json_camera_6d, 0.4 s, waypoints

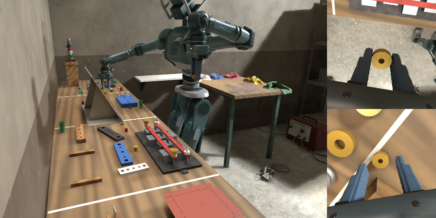R -464 -172 2011, 0 95 31, 95 9 -29, 44. L 128 -130 983, 0 96 29, -26 -28 92, 29. Base. Camera 1344, 1 -95 -30
{"right": {"position": [-0.464, -0.172, 2.011], "rotation": [0.303, -0.292, 0.907, 0.953, 0.089, -0.289], "gripper": 0.044}, "left": {"position": [0.128, -0.130, 0.983], "rotation": [-0.964, 0.074, -0.254, -0.265, -0.281, 0.923], "gripper": 0.029}, "base": [0.000, 0.000, 0.000]}

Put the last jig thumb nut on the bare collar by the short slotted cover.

{"right": {"position": [-0.467, -0.136, 2.018], "rotation": [0.303, -0.279, 0.911, 0.953, 0.100, -0.286], "gripper": 0.044}, "left": {"position": [0.128, -0.130, 0.983], "rotation": [-0.964, 0.074, -0.254, -0.265, -0.281, 0.923], "gripper": 0.000}, "base": [0.000, 0.000, 0.000]}
